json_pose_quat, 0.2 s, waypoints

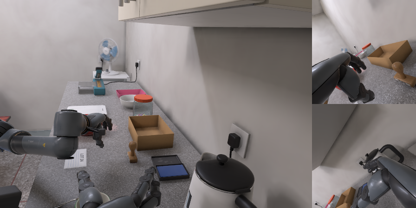R 589 -240 238, 19 98 -8, 98 -20 -4, 96, tips 17 -13 122, 29 106 124, 6 107 125, -18 107 121. L 595 198 100, 29 37 -88, -35 -82 -45, 62, tips 17 -8 123, 27 -86 125, 6 -86 125, -16 -87 121. Camera 546 -562 484, 29 90 -32, 96 -28 6
{"right": {"position": [0.589, -0.240, 0.238], "rotation": [0.441, -0.578, -0.455, -0.514], "gripper": 0.096, "thumb": [0.017, -0.013, 0.122], "index": [0.029, 0.106, 0.124], "middle": [0.006, 0.107, 0.125], "ring": [-0.018, 0.107, 0.121]}, "left": {"position": [0.595, 0.198, 0.100], "rotation": [0.217, -0.948, 0.208, -0.106], "gripper": 0.062, "thumb": [0.017, -0.008, 0.123], "index": [0.027, -0.086, 0.125], "middle": [0.006, -0.086, 0.125], "ring": [-0.016, -0.087, 0.121]}}

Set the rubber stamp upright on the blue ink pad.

{"right": {"position": [0.588, -0.240, 0.239]}, "left": {"position": [0.600, 0.194, 0.108], "thumb": [0.016, -0.007, 0.123], "ring": [-0.017, -0.087, 0.121]}}
